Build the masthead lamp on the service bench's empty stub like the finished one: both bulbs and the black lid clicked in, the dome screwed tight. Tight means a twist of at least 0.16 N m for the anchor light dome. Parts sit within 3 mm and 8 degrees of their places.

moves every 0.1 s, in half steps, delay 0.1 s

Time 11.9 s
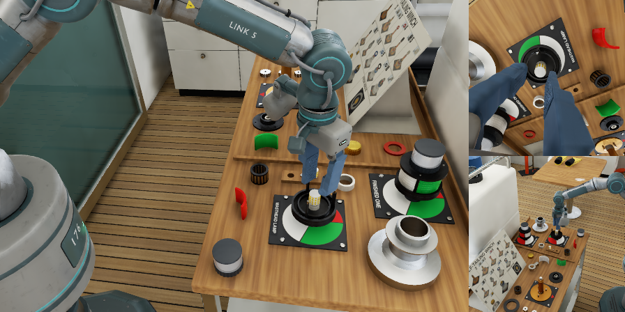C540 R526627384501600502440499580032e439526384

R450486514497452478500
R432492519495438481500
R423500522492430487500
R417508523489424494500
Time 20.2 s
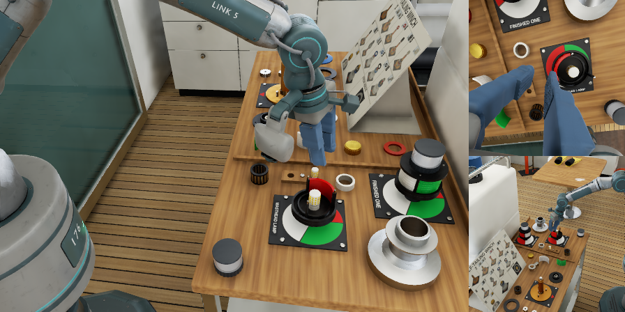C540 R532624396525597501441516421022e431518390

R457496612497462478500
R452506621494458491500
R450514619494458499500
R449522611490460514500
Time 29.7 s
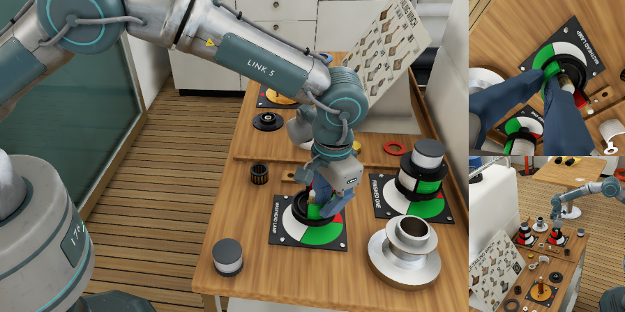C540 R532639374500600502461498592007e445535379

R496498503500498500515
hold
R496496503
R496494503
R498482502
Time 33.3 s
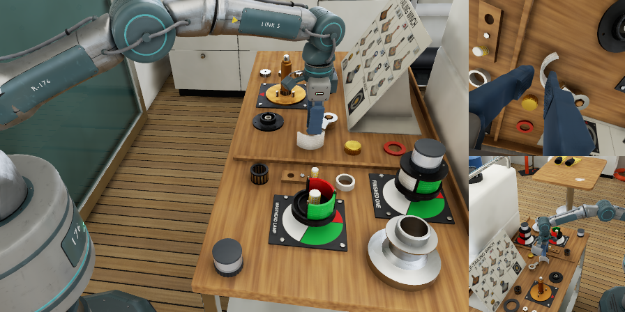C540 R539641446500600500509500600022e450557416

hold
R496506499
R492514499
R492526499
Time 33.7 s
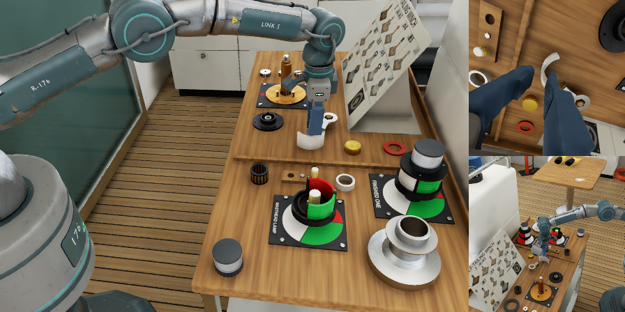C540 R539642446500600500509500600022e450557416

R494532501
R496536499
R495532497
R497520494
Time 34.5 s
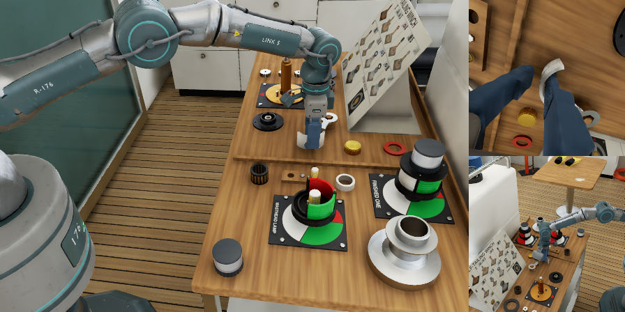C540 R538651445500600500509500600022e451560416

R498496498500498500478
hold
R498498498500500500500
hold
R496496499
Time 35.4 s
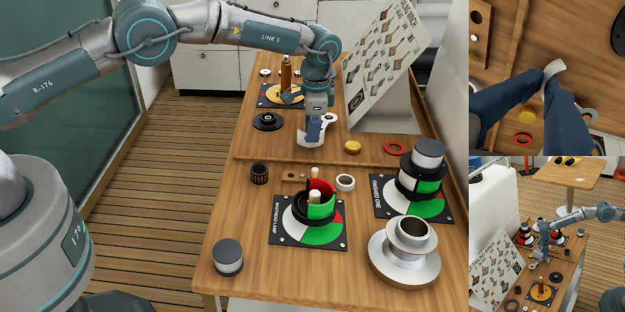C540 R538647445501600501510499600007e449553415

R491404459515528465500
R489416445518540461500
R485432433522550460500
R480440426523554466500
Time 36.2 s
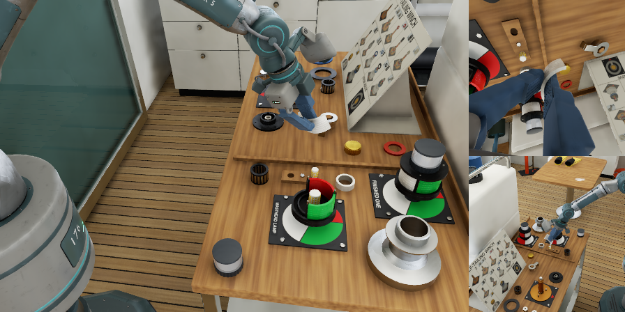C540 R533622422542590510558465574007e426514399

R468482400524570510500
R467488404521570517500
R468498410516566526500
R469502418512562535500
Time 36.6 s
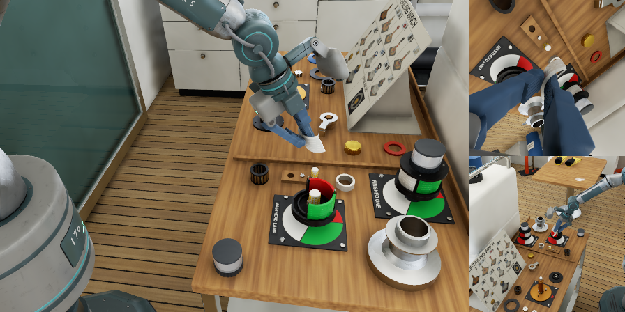C540 R527619402540592505586461532007e421509391

R470508428507554543500
R472510440505546544500
R477516455502536538500
R481522471500524528500
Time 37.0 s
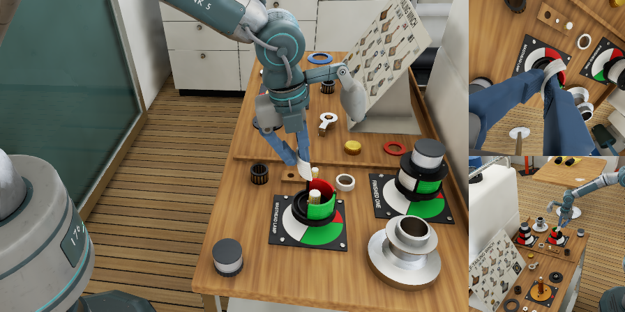C540 R522620388515599500599485493007e427513386

R490536485499512516500
R493550495499504506500
R496550501
R496536501
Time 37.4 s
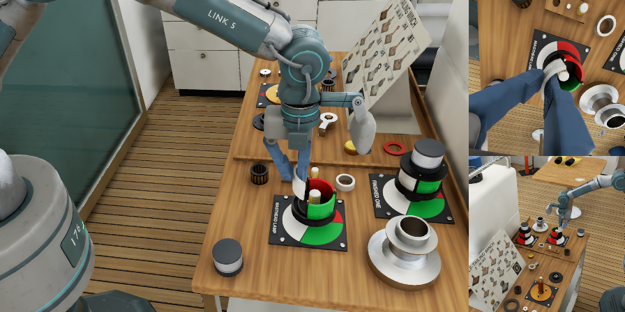C540 R520629383501600500598499482007e434521384

R498516502
hold
hold
hold
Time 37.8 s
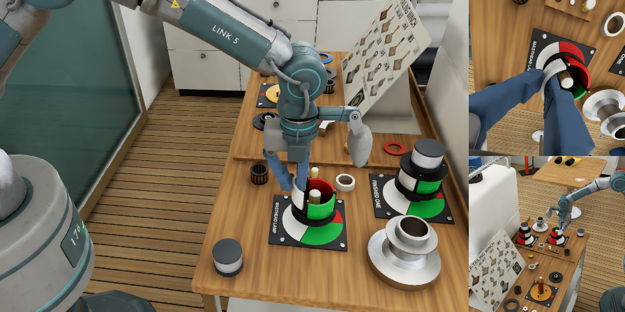C540 R520633383502600500598498482007e435522384

hold
R498498500
hold
R498498502
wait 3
R502506500
R508514497502498500500
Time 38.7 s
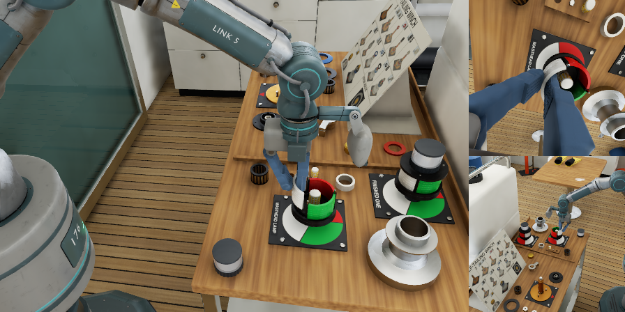C540 R520633384502600500598498482007e435522384

R508518497
R504514497
R498514500
R498514502
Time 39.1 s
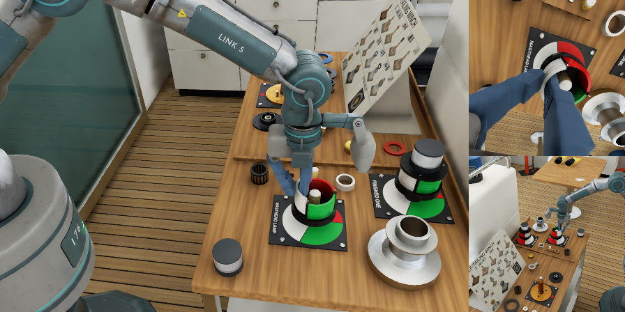C540 R521636383502600500599498483007e437524384

R498512502
R498508502
R498504500
hold
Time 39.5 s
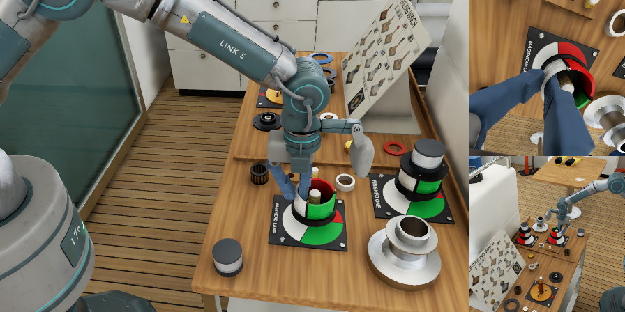C540 R521639383502600500598498483007e438525384

hold
R500500500500500500540
R500498500500500500540
R500496500500500500540
R498492500500500500534
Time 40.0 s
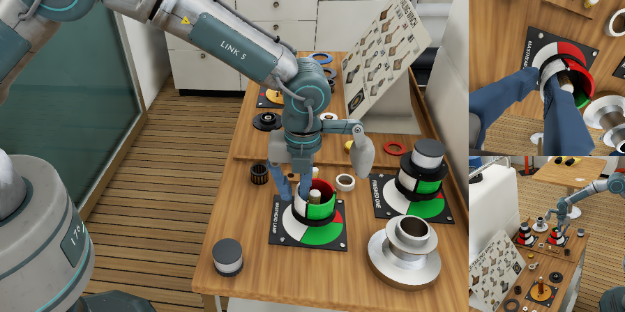C540 R522639383502600501598498483026e438526384

R498482500
R498468500
R498446500
R499432504500500498500
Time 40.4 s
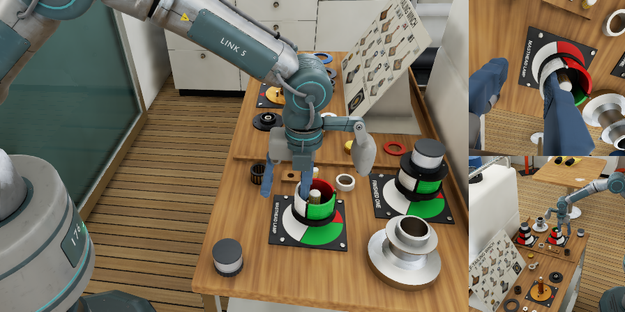C540 R522635383502600501598498483060e437523384

R499438516498498490500
R502454536499496480500
R502468564501492465500
R504474590503488457500
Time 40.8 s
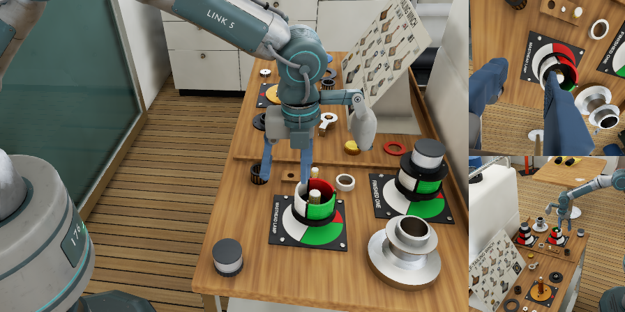C540 R522625387511599500598489485060e429515387

R502480615505486455500
R504484629506484461500
R502492637506482473500
R500498642506482485500
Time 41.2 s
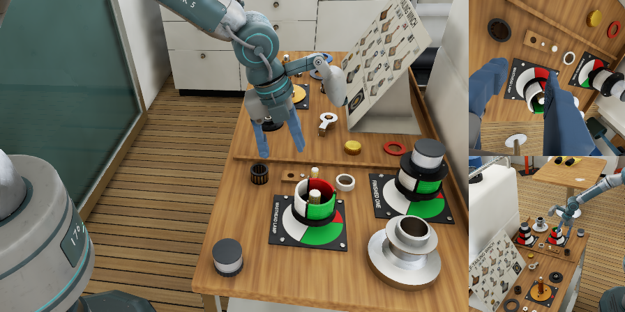C540 R523621410538592505592462493060e420508396

R498506642505482493500
R496510642506482499500
R496514640505484503500
R493522637502484510500
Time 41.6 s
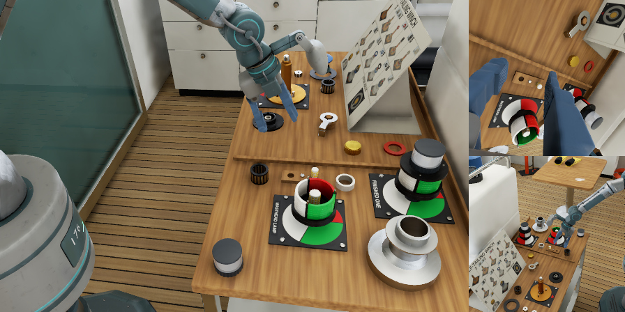C540 R523622435542590512591458502060e420511404

R492532631495484519500
R491540625491486530500
R492550613486488539500
R491558595482490541500
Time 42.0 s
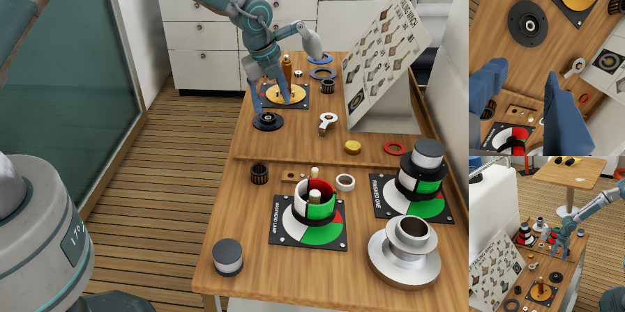C540 R522629462529595513595470513060e427522418

R491564568483494535500
R491562546486496527500
R496548523492498515500
R497534509497498509500
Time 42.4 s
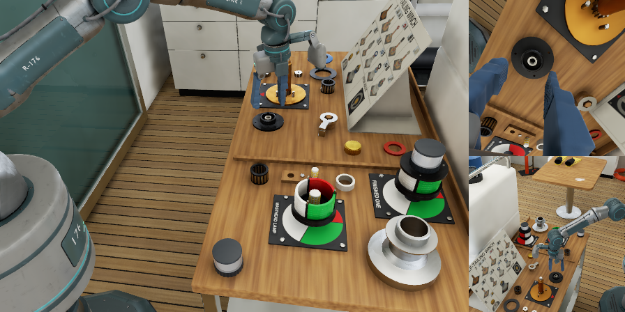C540 R520643478502600501598498520060e440551433

R498514498500500502500
hold
hold
hold
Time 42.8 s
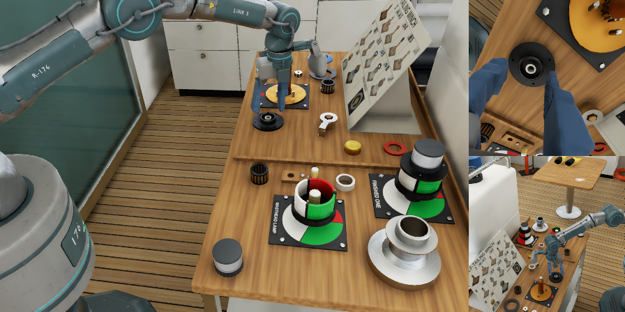C540 R520646479500600500598500520060e441553433

hold
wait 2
R499496496
hold
hold
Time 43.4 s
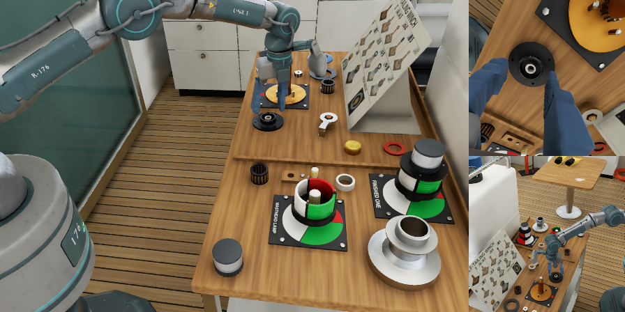C540 R520646479500600500598500520060e441553433

hold
R492506499500496500500
R490518500500494500500
R490528500
R494530499500498500500
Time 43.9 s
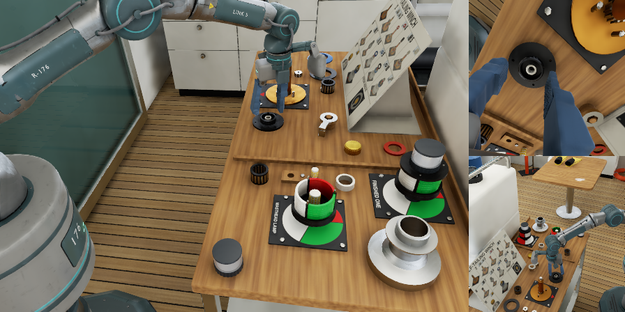C540 R519648479500600500598500522060e441553433

R493526497
R491520497
hold
hold
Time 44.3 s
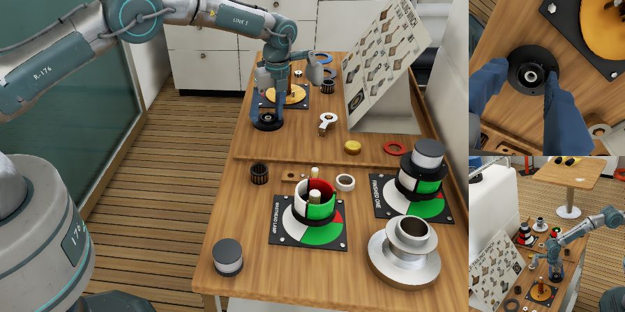C540 R518654479500600500597500523060e441555434

hold
hold
R497498496500500500474
hold
hold
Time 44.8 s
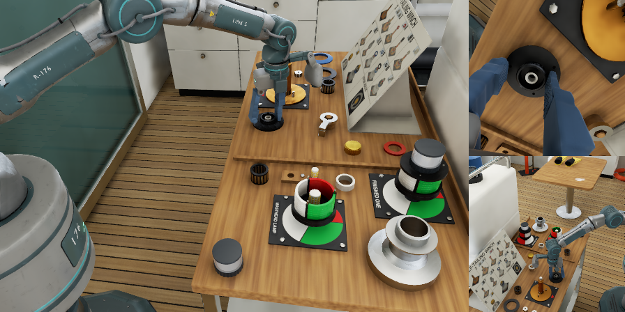C540 R518654479500600500597500523059e441555434

R498496498
hold
hold
R500494498
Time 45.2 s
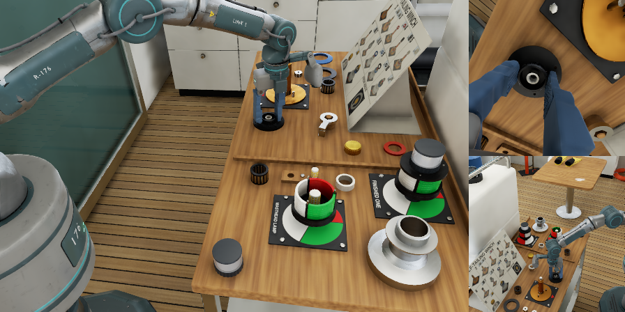C540 R518654479500600500597500523044e441555434

R500480498
R499464494502498498500
R502434486505496491500
R504412471509492482500
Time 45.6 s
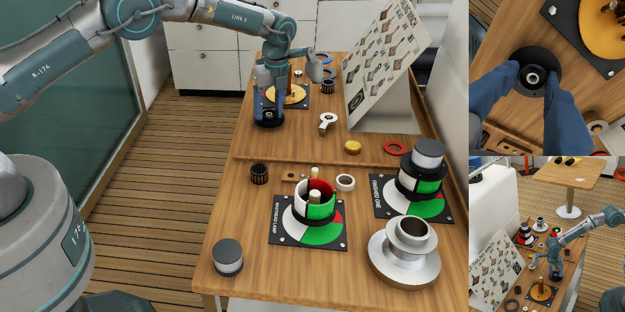C540 R518649478502600501597498524044e440550432

R510400448513484470500
R513408427516478461500
R516422408514474457500
R518432398506472459500
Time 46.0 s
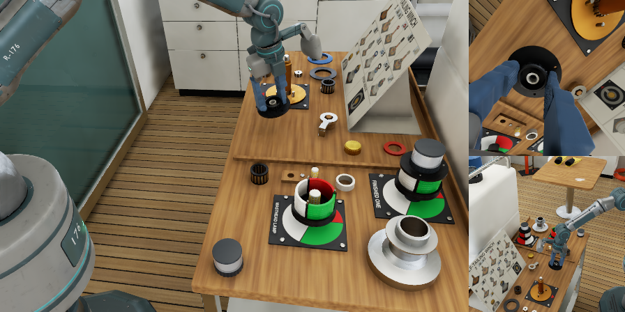C540 R521633468522597511591475534044e432530424

R520446385497470466500
R521454375488470474500
R519464367481470483500
R517470364478470489500
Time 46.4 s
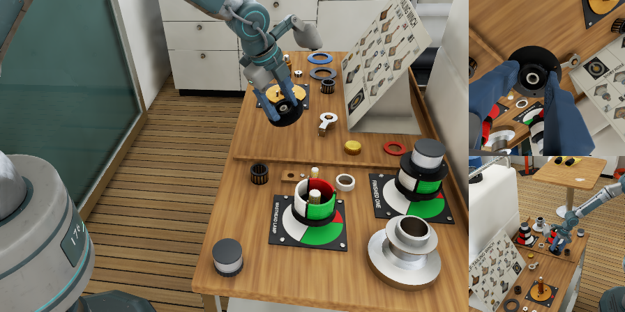C540 R526622442541590515572458555044e422513406

R517478364475470494500
R517484362474470500500
R515492364473470510500
R512498369473470522500
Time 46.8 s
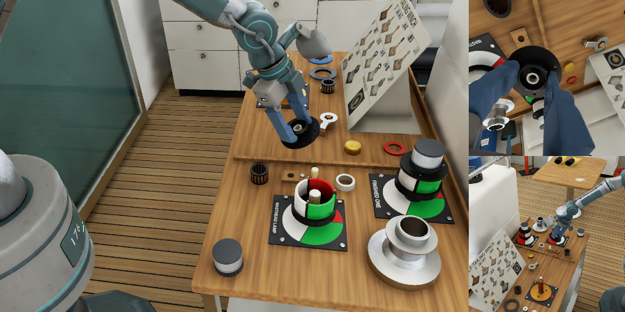C540 R529619414539592508558469575044e423511396

R509506379477470534500
R507510392482472541500
R502516413488478542500
R500520435492484538500
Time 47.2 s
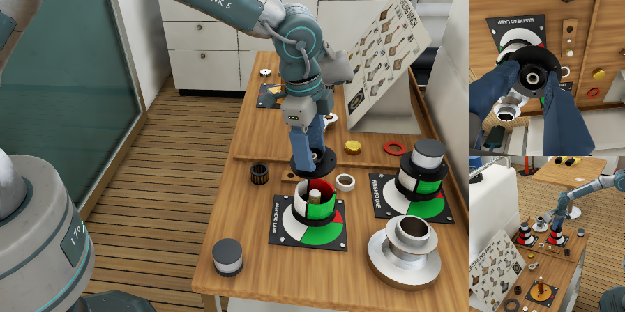C540 R531620394518598502548490587044e431517389

R496518462496490527500
R497516478499494516500
R497508492
hold
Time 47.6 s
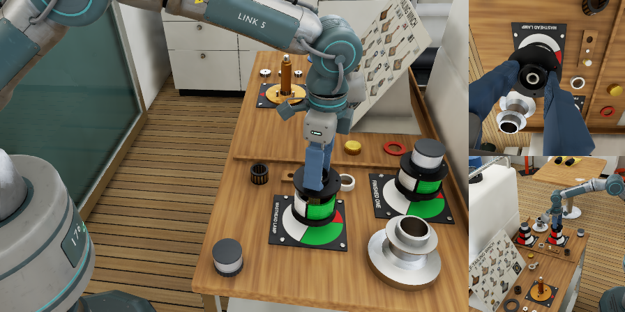C540 R531625387500600500543499590044e440528386

R496498503500500500500
hold
hold
hold
hold
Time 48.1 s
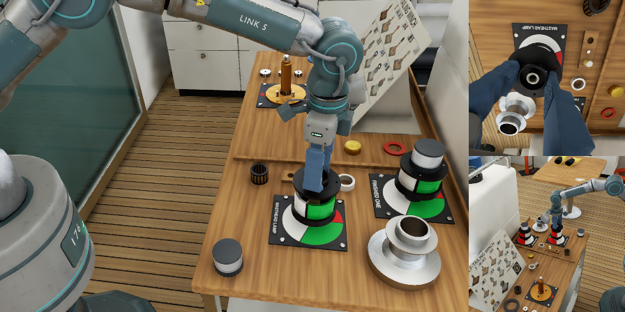C540 R531625387500600500543500590044e441529386

R499498504
hold
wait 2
R496504501
R496510501
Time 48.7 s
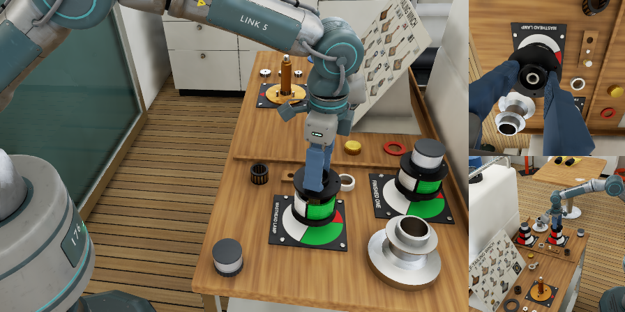C540 R531625387500600500543500590044e441529386

R496514501
R498512500
R498512500
R498512500
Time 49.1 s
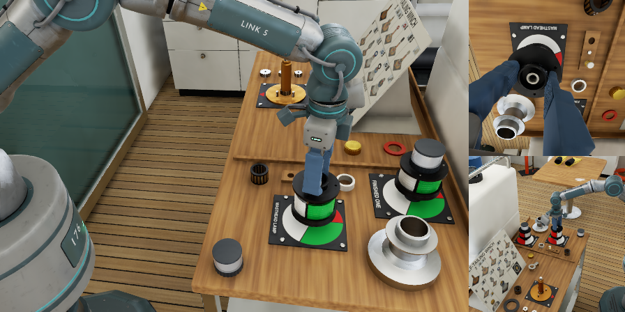C540 R531628387500600500543500590044e442530386

R496510503
R498510502
hold
hold
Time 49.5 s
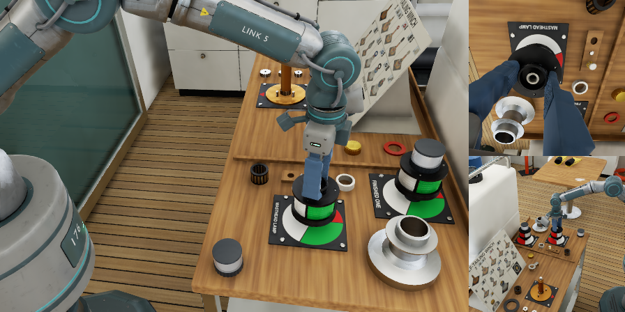C540 R531631387500600500543500590044e442531386

hold
R498508502
R496514501
R496522501
R496528503
R498530502
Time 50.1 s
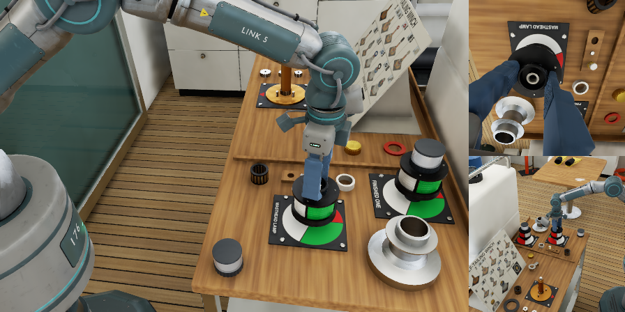C540 R531631387501600500543500590044e443531386

R498534502
hold
R498532502
R498522502
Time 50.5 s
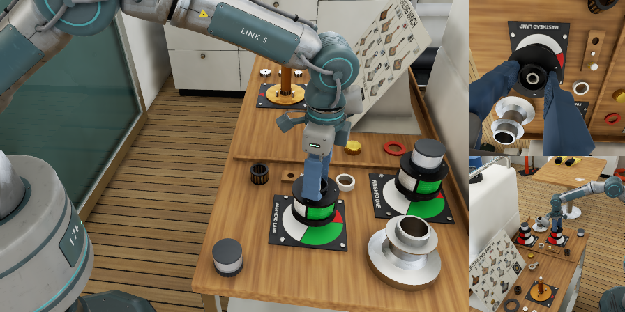C540 R531631387501600499542500591044e443532386

R498512502
R498502502
R498494502
R498492502
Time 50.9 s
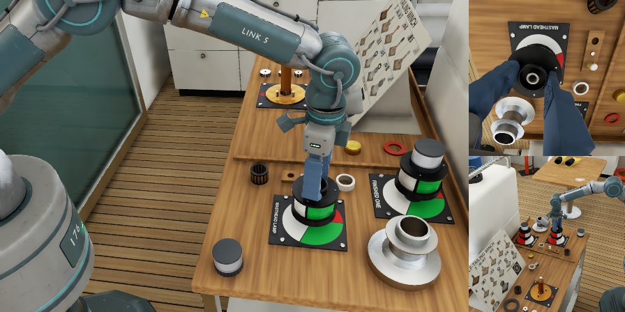C540 R531631387500600500543500590044e443531386

hold
hold
R499492504500500498512
R499490504
R499478504
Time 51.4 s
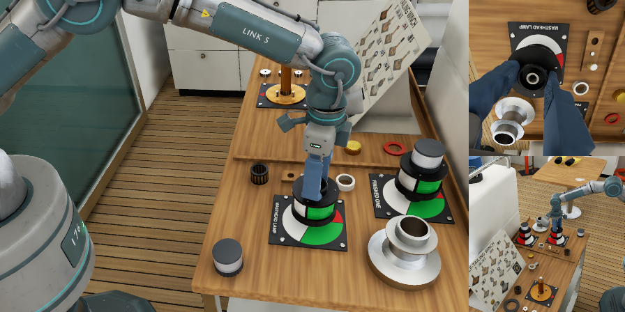C540 R531631387500600500543500590044e442531386

R499464504
R499454508500494498500
R501450518501486494500
R505458544500468490500
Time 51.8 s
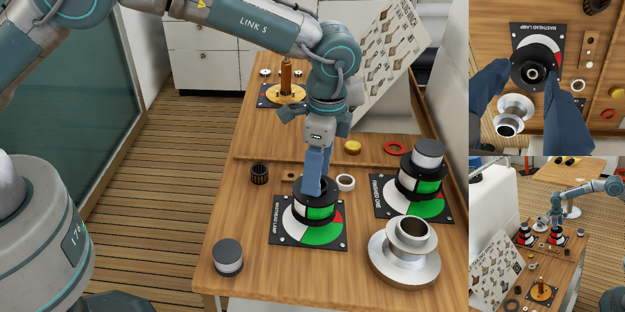C540 R531625388501600500542500591056e441529386

R509474567498450488500
R510500590497436492500
R509524596497432496500
R508552590497434505500
